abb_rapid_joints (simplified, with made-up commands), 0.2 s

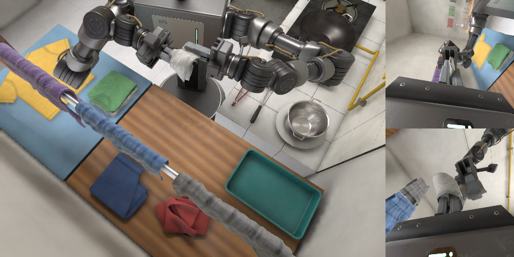R joints 92 10 -36 124 -67 -30 134, 436 94 1211, 39 92 0, -91 38 17, 4. L joints 114 57 -87 117 7 44 -155, 387 109 1219, -26 -97 0, 8 -2 -100, 4. Torso joints 546. Base. Camera 841 224 1751, -37 -9 -93, -22 98 -1
T_ROB_R: MoveAbsJ [91.6,10.4,-35.6,124.5,-67.3,-29.6,133.8], v10, fine, tool0;
T_ROB_R: g_MoveTo 3.9;
T_ROB_L: MoveAbsJ [113.6,56.8,-87.3,116.5,7.1,43.8,-154.6], v10, fine, tool0;
T_ROB_L: g_MoveTo 4.0;
Set_torso [545.9];
Set_base [0.0,0.0,0.0];

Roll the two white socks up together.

T_ROB_R: MoveAbsJ [91.6,10.4,-35.6,124.5,-67.2,-29.6,133.7], v10, fine, tool0;
T_ROB_R: g_MoveTo 0.2;
T_ROB_L: MoveAbsJ [113.2,56.7,-88.2,116.5,7.5,43.6,-165.2], v40, fine, tool0;
T_ROB_L: g_MoveTo 0.0;
Set_base [-0.2,0.0,0.0];
